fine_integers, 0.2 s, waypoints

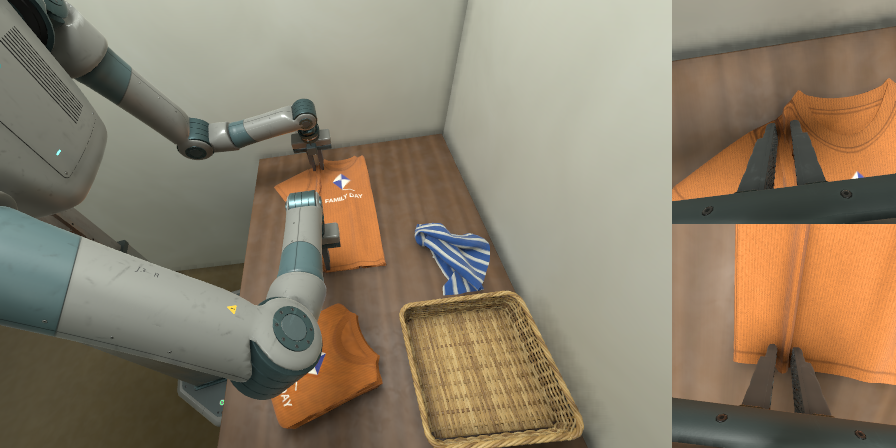R 446 -65 15, 0 0 -100, 98 -20 0, 19. L 533 354 17, 4 21 -98, 98 -20 0, 18. Base. Camera 457 -519 764, 7 61 -79, 96 -27 -12
44626,-6529,1454,-24346,-19810,52,1898,53281,35390,1658,-23247,-18922,-2458,1831,0,0,0

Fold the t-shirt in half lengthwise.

45083,-6744,1173,-24370,-19812,50,1305,53695,35266,1551,-23274,-18921,-2445,1337,26,-3,0
